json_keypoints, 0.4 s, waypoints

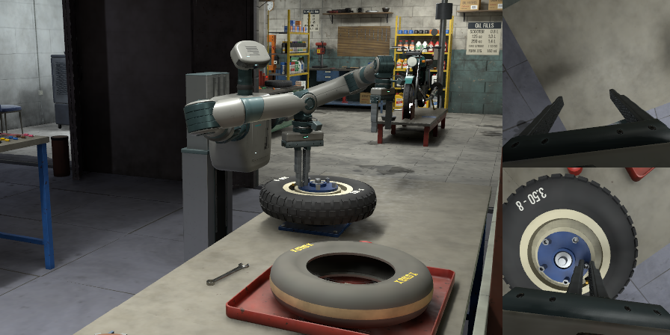R 439 -395 913, 0 0 -100, -74 -67 0, 12. L 554 258 1015, 0 -1 -100, -24 -97 1, 114. Base. Camera 1075 -2226 1354, -40 89 -20, 91 41 0
{"right": {"points": [439.3, -395.0, 1032.7, 451.4, -384.2, 912.7, 427.6, -406.0, 912.7]}, "left": {"points": [554.1, 259.3, 1134.6, 537.4, 193.6, 1015.1, 570.2, 323.3, 1014.1]}, "base": [0.0, 0.0, 0.000]}

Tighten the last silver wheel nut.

{"right": {"points": [439.5, -395.2, 1032.7, 449.1, -398.6, 912.7, 430.0, -392.2, 912.7]}, "left": {"points": [554.0, 259.1, 1134.6, 537.3, 193.5, 1015.1, 570.1, 323.2, 1014.1]}, "base": [0.0, -0.1, 0.000]}
